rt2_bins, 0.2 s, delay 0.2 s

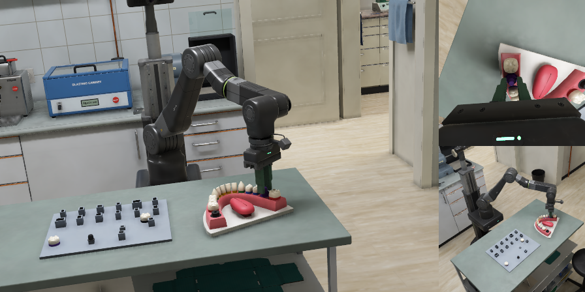R 657 280 946, 0 0 -100, 67 -74 0, 22. Base. Camera 2191 45 1567, -95 7 -30, 10 99 -8

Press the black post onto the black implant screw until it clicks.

0 128 126 141 128 128 127 205 128 128 128
